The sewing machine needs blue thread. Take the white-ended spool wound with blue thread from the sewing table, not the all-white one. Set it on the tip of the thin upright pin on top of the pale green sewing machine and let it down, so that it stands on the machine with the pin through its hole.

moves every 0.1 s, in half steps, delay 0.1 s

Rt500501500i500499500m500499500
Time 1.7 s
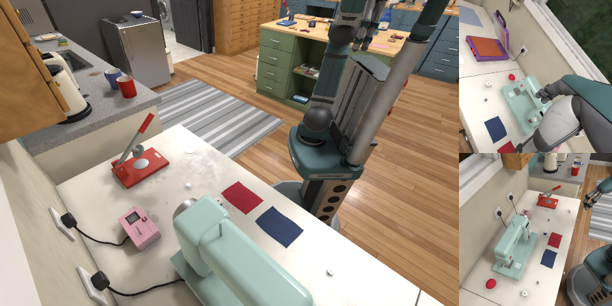C543 R575534385500600500464500407096t515488623i521606624m504606625e603550466

R488508493498506499500t500512501i500488501m500488500
R470520480497514498500t500512501i500486501
R450534466493522496500t500514501i500487500m500488500
R436546455492528493500t500512500i500488500m500488500
R425556454488532493500t500511500i500495500m500488500
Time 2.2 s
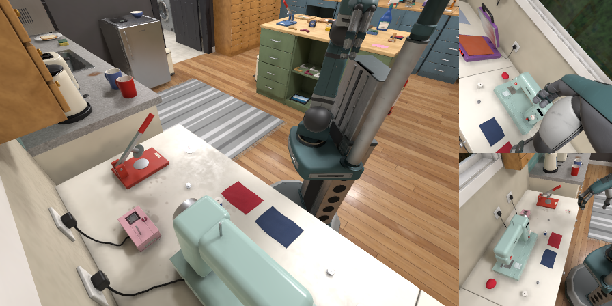C543 R570538381502600498456499410077t515501624i521591625m504594625e603550466

R420562455486534492500t500505500i500495500m500495500
R420564463486534492500t500501500i500499500
R421566465483534493500t500508500i500493500m500498500
R422568471482534492500t500499500i500499500m500499500
R425570477482534492500t500511499i500492499m500495499
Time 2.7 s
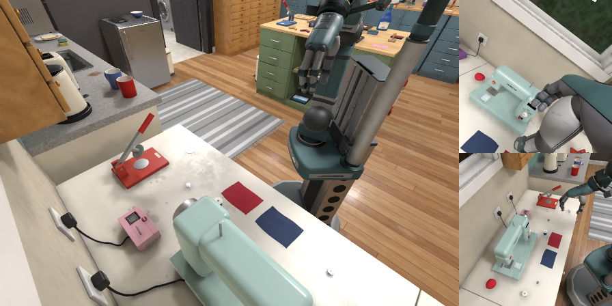C543 R551553369507599485431494428057t515511625i521583625m504584625e605550464

R425574482482534492500t500498500i500501500m500498500
R426576487481534493500t500498500m500499500
R430576494479534492500
R432578497479532492500
R433582503479532492500
